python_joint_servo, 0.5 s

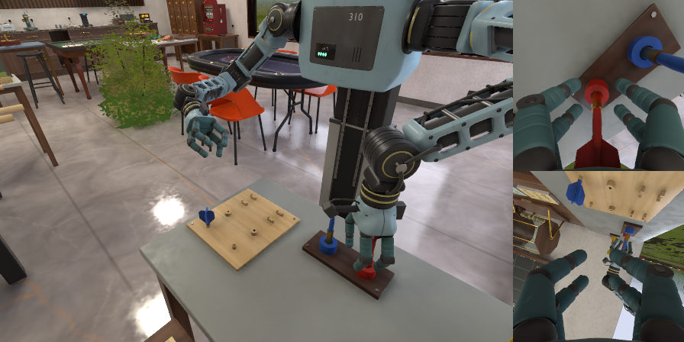R joints 8 46 -19 104 -73 57 2, 468 -130 166, 25 90 -36, -94 14 -30, 25, tips 19 -21 131, 19 21 131, -19 21 131, -19 -21 131. L joints 94 60 -121 106 84 -63 92, 428 285 67, -1 1 -100, -71 -70 0, 40, tips 19 28 131, 19 -28 131, -19 -28 131, -19 28 131. Torso joints 747. Base. Camera 828 403 487, -59 -61 -53, -71 70 -2
right.servo_j([0.142, 0.795, -0.324, 1.809, -1.277, 0.992, 0.034])
right.gripper.move(0.025)
right.move_thumb(0.019, -0.021, 0.131)
right.move_index(0.019, 0.021, 0.131)
right.move_middle(-0.019, 0.021, 0.131)
right.move_ring(-0.019, -0.021, 0.131)
left.servo_j([1.634, 1.056, -2.120, 1.855, 1.458, -1.097, 1.600])
left.gripper.move(0.040)
left.move_thumb(0.019, 0.028, 0.131)
left.move_index(0.019, -0.028, 0.131)
left.move_middle(-0.019, -0.028, 0.131)
left.move_ring(-0.019, 0.028, 0.131)
torso.move(0.747)
base.move(0.000, 0.000, 0.000)

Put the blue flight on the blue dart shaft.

right.servo_j([0.143, 0.803, -0.321, 1.822, -1.278, 0.990, 0.047])
right.move_thumb(0.019, -0.022, 0.131)
right.move_index(0.019, 0.020, 0.131)
left.servo_j([1.875, 1.145, -2.061, 1.982, 1.609, -1.319, 1.570])
left.move_ring(-0.019, 0.029, 0.131)
torso.move(0.743)
